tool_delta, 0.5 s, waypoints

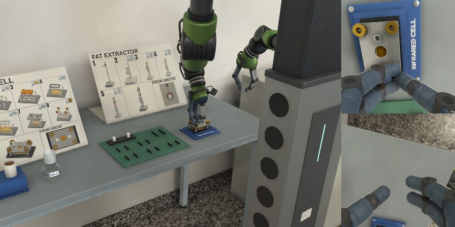R 328 539 1529, 0 100 0, 80 0 -59, 20, tips 0 -19 146, 12 18 146, -12 18 146. L 118 624 1347, -1 100 1, 43 1 -90, 0, tips 0 4 143, 12 -6 146, -12 -4 146. Base. Camera 681, 1 40 92, 100 -2 0

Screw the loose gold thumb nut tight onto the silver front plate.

R500500500500500500501t500500500i500501500m500500500 L498498503499500647501t500495499i500504498m500505498 B500500500
